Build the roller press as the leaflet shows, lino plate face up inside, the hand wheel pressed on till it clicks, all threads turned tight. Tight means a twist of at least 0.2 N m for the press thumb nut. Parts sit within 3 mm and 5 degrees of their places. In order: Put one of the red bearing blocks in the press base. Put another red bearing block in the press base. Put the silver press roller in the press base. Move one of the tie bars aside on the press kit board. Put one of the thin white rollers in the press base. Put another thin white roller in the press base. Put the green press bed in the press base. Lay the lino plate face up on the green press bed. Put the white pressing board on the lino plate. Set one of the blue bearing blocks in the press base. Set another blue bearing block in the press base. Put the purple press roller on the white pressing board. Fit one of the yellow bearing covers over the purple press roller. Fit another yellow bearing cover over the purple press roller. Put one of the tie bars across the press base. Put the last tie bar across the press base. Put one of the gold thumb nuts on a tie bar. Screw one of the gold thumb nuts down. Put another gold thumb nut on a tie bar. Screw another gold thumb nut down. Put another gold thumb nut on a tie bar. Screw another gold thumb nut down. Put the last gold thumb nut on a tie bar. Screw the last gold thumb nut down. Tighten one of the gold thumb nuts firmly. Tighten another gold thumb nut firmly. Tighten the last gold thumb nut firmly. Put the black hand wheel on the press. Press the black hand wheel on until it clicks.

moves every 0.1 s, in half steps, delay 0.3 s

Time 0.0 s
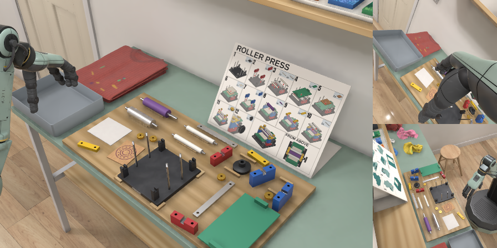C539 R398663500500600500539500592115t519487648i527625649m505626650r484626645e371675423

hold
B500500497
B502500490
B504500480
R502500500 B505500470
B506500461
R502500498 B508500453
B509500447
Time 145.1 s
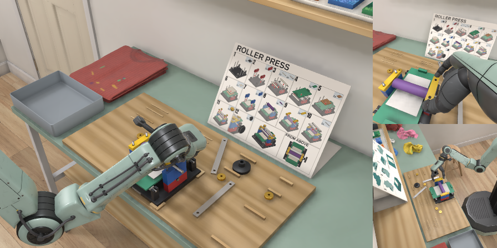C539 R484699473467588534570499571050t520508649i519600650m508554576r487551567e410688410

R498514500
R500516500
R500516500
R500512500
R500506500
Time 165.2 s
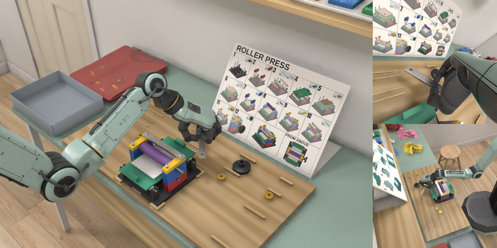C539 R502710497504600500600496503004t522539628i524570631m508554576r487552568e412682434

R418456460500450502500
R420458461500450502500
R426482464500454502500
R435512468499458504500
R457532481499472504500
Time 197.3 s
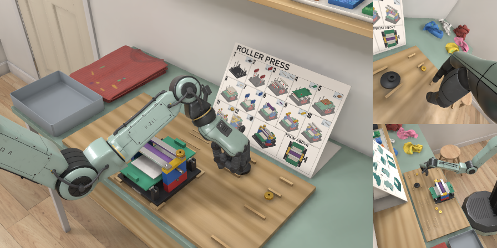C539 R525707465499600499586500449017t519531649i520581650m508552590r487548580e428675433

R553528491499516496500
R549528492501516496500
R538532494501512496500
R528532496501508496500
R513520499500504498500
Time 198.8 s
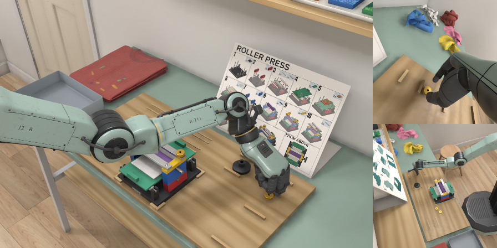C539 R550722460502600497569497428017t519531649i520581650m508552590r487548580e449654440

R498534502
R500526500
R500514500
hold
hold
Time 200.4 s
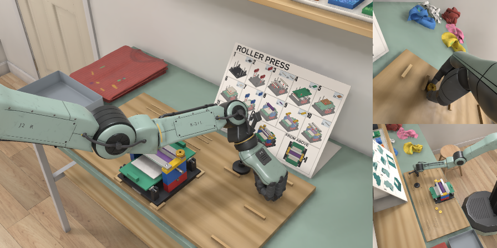C539 R550728460502600498569497428010t519533649i521573651m508552590r487548580e451652441

Rm500500496r500500496
Rm500500496r500500497
R500494498i502488496m500500496r500500497
R500478498m500500496r500501497
R494464501
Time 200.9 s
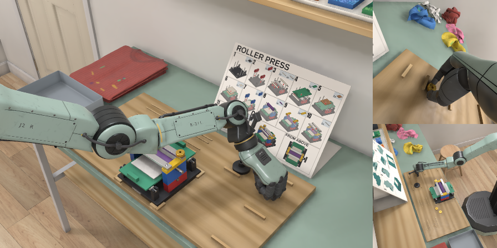C539 R550729460502600498569497428008t519534649i522572650m508552585r487548574e451652441

R483458503500494500500m500500496r500501497
R473460502500490500500
R469460504500490500500m500501497r500501497
R458468505498486500500
R448474505498482502500
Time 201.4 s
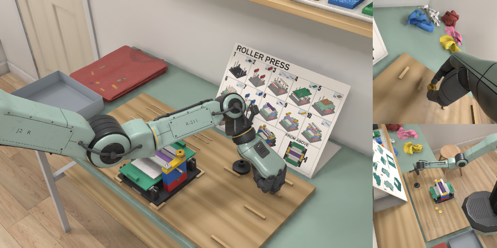C539 R548721460502600498571497430008t519535648i522572650m508552579r487549570e447657439

R440476504500482502500m500501499r499502499
R433474506500478500500
R425474509500474500500
R416472509500472502500
R408468509500470502500
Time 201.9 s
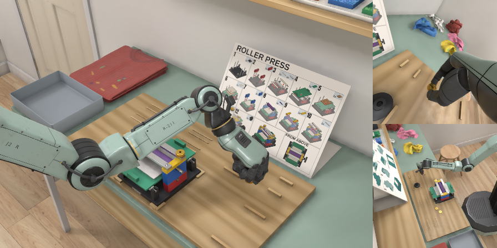C539 R534712462503600498581496441009t519535648i522572650m508553576r486551567e434670435

R404468510500468502500
R404468510500468502500
R403468512499468504500
R402468510499468504500
R404470510500468502500
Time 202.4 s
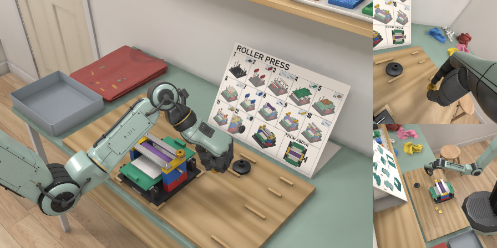C539 R508703465505600499595495469009t519535648i522572650m508554576r486552567e412684426

R406472511500468502500
R421484508499474504500
R445502507501482504500
R470510506502488502500
R489506502
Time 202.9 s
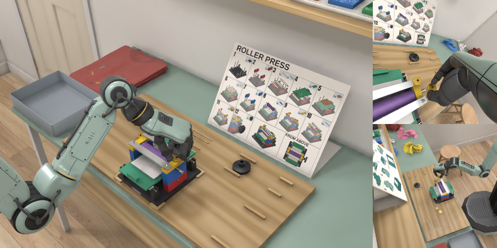C539 R484696467505600499600495495009t519535648i522572650m508554576r486552567e399689420

hold
R500500500500500502500
hold
hold
R502508498
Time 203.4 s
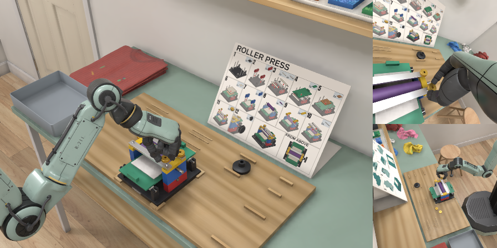C539 R479697468504600500600496502009t519535648i522572650m508554576r486552567e394691416

R503514497
R502516498
R500512500
R500508500
hold
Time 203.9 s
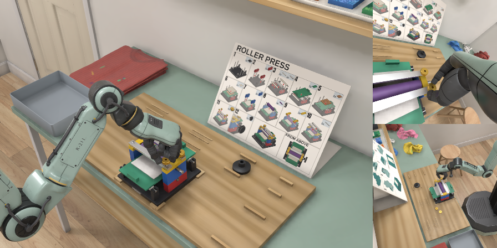C539 R479699468503600500600497502009t519535648i522572650m508554576r486552567e394691416

hold
Rt501507499i500494499
Rt500499500i500499500
Ri500501500
Rt500499500
Ri500501500
Rt500499500
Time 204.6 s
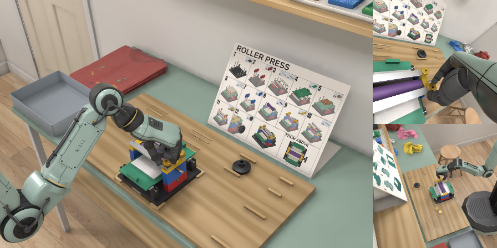C539 R479700468503600500600497502011t519534649i521574651m508554576r486552567e393691415

Rt500495500i499505500m500500501r500500501
Ri499508499m500498504r500498505
Rt500497500m500499509r501497508
Rt500501500i499503500m500501506r501497508
R497498493500500502500m500500508r500499506
R496496481500500508500r500499504
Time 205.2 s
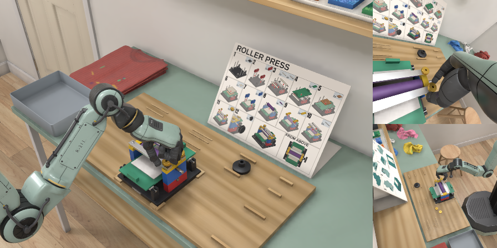C539 R479700468503600500600497502017t519529649i521579650m508553578r486552569e393691415

R486496470499500512500r500500503
R472498468m499501502
R457500479
R450500496500500502500
R454498513
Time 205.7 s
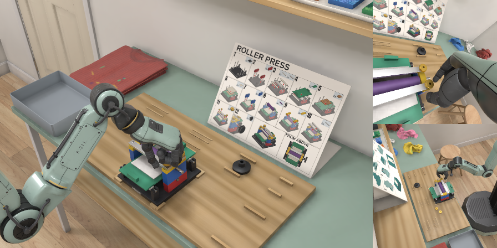C539 R477700464498600500600502502018t519530649i520582650m508552588r487548579e394691414

R466498526
R479502524
hold
R500500502
hold
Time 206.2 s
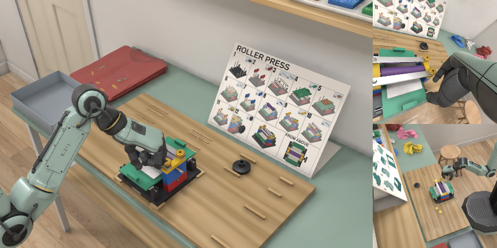C539 R466699464497600500600503502018t519530649i520582650m508553589r487549579e388692411

hold
hold
R510500531
R523500556
R538500541
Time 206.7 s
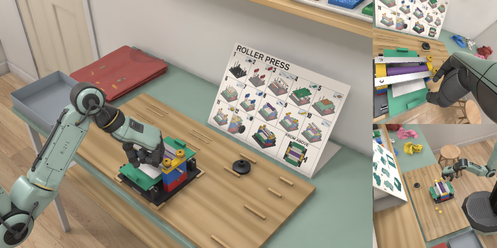C539 R465700466497600500600503502018t519530649i520582650m508553589r487549579e388692412

R546502506
R537502481
R520500472
R509500467
R501500465
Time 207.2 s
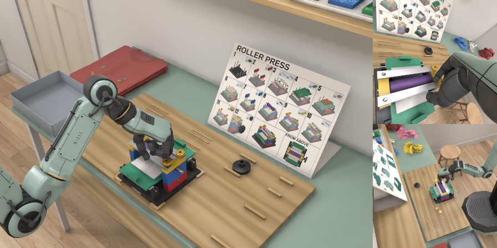C539 R473700473496600499600504502018t519530649i520581650m508553589r487549579e395690418

R490500469i499495499
R481500475i499493499
R471500484i500492499
R463500490i500491498
R456498505i501489498
